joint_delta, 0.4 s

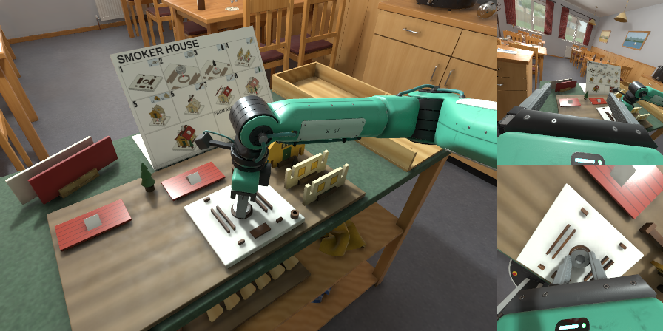R joints 60 45 -67 109 -112 92 23, 560 -198 46, 9 6 -99, 59 -81 0, 34. L joints 21 72 -17 143 32 -30 -127, 513 219 318, 82 -57 -7, -57 -82 8, 110. Torso joints 579. Base. Camera 254 121 525, 51 -57 -64, -75 -66 -1

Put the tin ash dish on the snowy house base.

R500499500500501501500513 B500500500
